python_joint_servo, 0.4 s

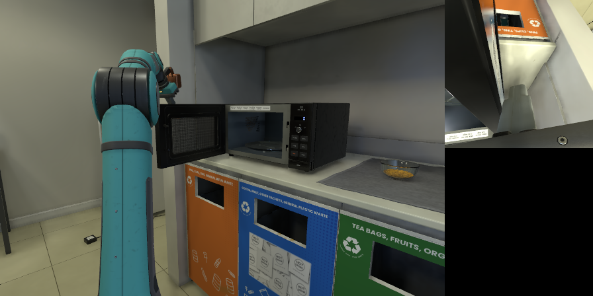R joints -30 14 65 -24 71 39, 823 337 1181, 62 -8 -78, 14 99 0, 0. Base. Camera -183 -248 1187, 93 32 -17, 33 -95 -1
arm.servo_j([-0.519, 0.241, 1.128, -0.414, 1.232, 0.687])
arm.gripper.move(0.000)
base.move(0.000, 0.000, 0.000)

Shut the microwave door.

arm.servo_j([-0.428, 0.067, 1.354, -0.414, 1.160, 0.679])
